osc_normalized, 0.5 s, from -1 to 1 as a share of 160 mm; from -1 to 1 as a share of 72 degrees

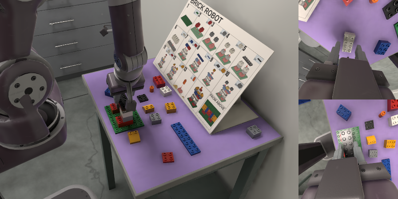R 337 -44 93, 9 41 -91, 98 -22 0, 31. L 466 136 48, 0 0 -100, -88 -47 0, 45. Base. Camera 40 -610 649, 43 61 -67, 83 -56 2

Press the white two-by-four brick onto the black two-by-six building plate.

[0.002, 0.009, -0.032, 0.000, 0.000, 0.000, 1.00, 0.000, 0.005, -0.163, 0.000, 0.000, 0.000, 0.04, 0.000, 0.000, 0.000]
